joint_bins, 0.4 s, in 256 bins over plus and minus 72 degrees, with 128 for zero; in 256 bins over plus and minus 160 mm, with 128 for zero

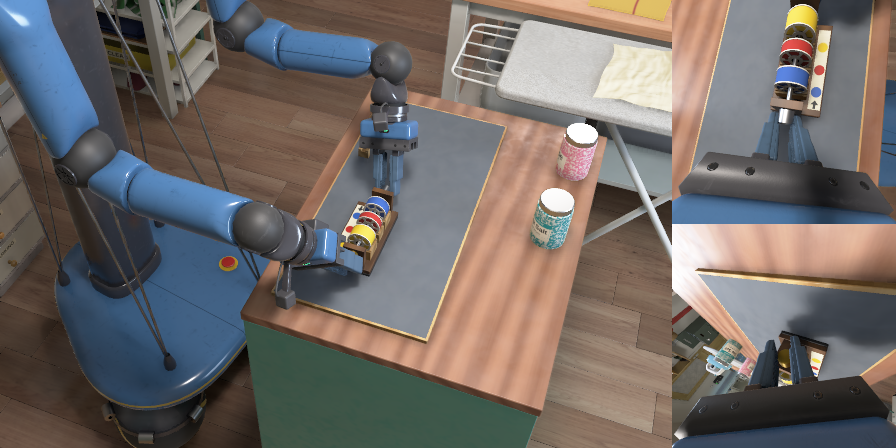R joints -4 5 91 35 -71 -108, 549 -61 54, 36 57 -74, -84 -14 -52, 20. L joints 3 3 97 28 -85 95, 516 133 55, 27 -46 -85, -96 -17 -21, 18. Torso joints 629. Base. Camera 974 -796 1069, -36 58 -73, 85 52 0

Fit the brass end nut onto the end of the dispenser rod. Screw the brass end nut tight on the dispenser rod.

126 162 86 121 83 157 33 124 103 136 139 195 87 27 128 128 128 128
